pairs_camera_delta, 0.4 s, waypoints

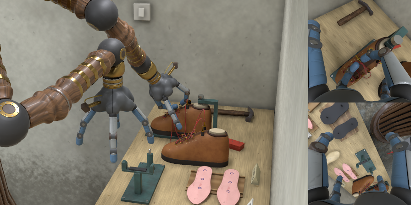R -120 115 1559, 1 92 39, -3 -39 92, 195, tips 0 -110 179, 109 0 179, 0 109 179, -109 0 179. L 110 15 2162, 58 61 53, 81 -43 -39, 13, tips 0 17 163, 137 0 165, 0 -15 162, -137 0 165. Base. Camera 1790, -1 -92 -39

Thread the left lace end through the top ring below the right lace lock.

R: position x=+0 y=+0 z=+0 thumb thumb_x=+0 thumb_y=+0 thumb_z=+0 index index_x=+0 index_y=+0 index_z=+0 middle middle_x=+0 middle_y=+0 middle_z=+0 ring ring_x=+0 ring_y=+0 ring_z=+0 | L: position x=-3 y=-6 z=-1 rotation rx=-3.7 ry=+2.0 rz=+1.8 grip=+1 thumb thumb_x=+0 thumb_y=+0 thumb_z=+0 index index_x=+9 index_y=+0 index_z=-7 middle middle_x=+0 middle_y=+0 middle_z=+1 ring ring_x=-8 ring_y=+0 ring_z=-7 | base forward=+0 left=+0 turn_left=+0.0
